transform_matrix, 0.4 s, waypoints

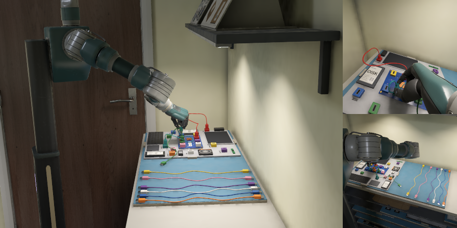R 520 -23 87, 20 37 -91, 91 -41 3, 4, tips 15 33 124, 15 60 126, 6 45 63, -10 43 57, -22 42 51. Camera -209 -1780 593, 35 91 -23, 93 -37 -3
matrix: 0.363 0.911 0.197 0.520 0.832 -0.412 0.371 -0.023 0.419 0.029 -0.907 0.087; gripper: 0.004; thumb: 0.015 0.033 0.124; index: 0.015 0.060 0.126; middle: 0.006 0.045 0.063; ring: -0.010 0.043 0.057; little: -0.022 0.042 0.051

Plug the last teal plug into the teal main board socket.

matrix: 0.355 0.913 0.202 0.521 0.834 -0.407 0.373 -0.019 0.422 0.036 -0.906 0.076; gripper: 0.000; thumb: 0.015 0.042 0.122; index: 0.017 0.050 0.123; little: -0.021 0.042 0.050
